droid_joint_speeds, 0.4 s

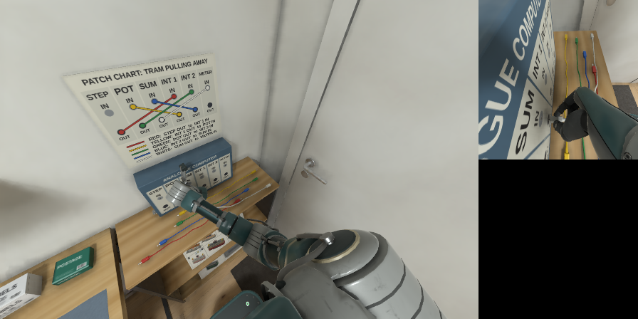R joints 23 5 -30 84 -12 -93 145, 578 -77 68, 58 22 -78, -20 -89 -40, 0, tips 10 39 122, 16 58 126, 6 45 63, -11 43 56, -22 42 51. Torso joints 860. Base. Camera 100 -27 735, 59 -38 -71, -54 -84 0

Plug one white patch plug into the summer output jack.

[0.01, -0.01, 0.00, -0.02, -0.01, 0.01, 0.01, 1.00, -0.006, 0.000, 0.001, 0.000, 0.000, 0.000, 0.000, 0.000, 0.000, 0.000, 0.000, 0.000, 0.000, 0.000, 0.000, 0.000, 0.000, 0.000, 0.000]
